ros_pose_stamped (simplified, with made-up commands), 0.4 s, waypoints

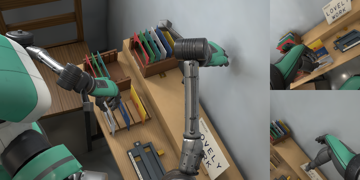R 552 -215 357, 0 0 -100, 100 0 0, 96, tips 15 -12 123, 21 106 124, 4 106 125, -13 107 122, -28 104 102. L 363 -49 115, -3 -11 -99, -95 31 -1, 8, tips 15 -35 124, 21 -59 126, 4 -58 126, -12 -58 121, -28 -60 109. Camera -35 -508 1254, 38 34 -86, 74 -66 7
right_pose: {position: {x: 0.5517, y: -0.2147, z: 0.3568}, orientation: {x: -0.707, y: -0.707, z: 0.000, w: 0.001}}
right_gripper: {position: 0.0960}
right_thumb: {thumb_x: 0.0149, thumb_y: -0.0120, thumb_z: 0.1231}
right_index: {index_x: 0.0211, index_y: 0.1056, index_z: 0.1242}
right_middle: {middle_x: 0.0039, middle_y: 0.1063, middle_z: 0.1253}
right_ring: {ring_x: -0.0126, ring_y: 0.1067, ring_z: 0.1216}
right_little: {little_x: -0.0281, little_y: 0.1043, little_z: 0.1022}
left_pose: {position: {x: 0.3629, y: -0.0494, z: 0.1149}, orientation: {x: 0.585, y: -0.809, z: 0.036, w: 0.046}}
left_gripper: {position: 0.0082}
left_thumb: {thumb_x: 0.0151, thumb_y: -0.0353, thumb_z: 0.1242}
left_index: {index_x: 0.0215, index_y: -0.0587, index_z: 0.1258}
left_middle: {middle_x: 0.0044, middle_y: -0.0583, middle_z: 0.1257}
left_ring: {ring_x: -0.0124, ring_y: -0.0583, ring_z: 0.1212}
left_little: {little_x: -0.0280, little_y: -0.0604, little_z: 0.1088}

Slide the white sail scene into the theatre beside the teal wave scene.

right_pose: {position: {x: 0.5518, y: -0.2150, z: 0.3568}, orientation: {x: -0.707, y: -0.707, z: 0.000, w: 0.000}}
left_pose: {position: {x: 0.3623, y: -0.0491, z: 0.1019}, orientation: {x: 0.585, y: -0.809, z: 0.037, w: 0.045}}
left_gripper: {position: 0.0086}
left_index: {index_x: 0.0214, index_y: -0.0587, index_z: 0.1258}
left_ring: {ring_x: -0.0124, ring_y: -0.0584, ring_z: 0.1212}
left_little: {little_x: -0.0279, little_y: -0.0604, little_z: 0.1088}
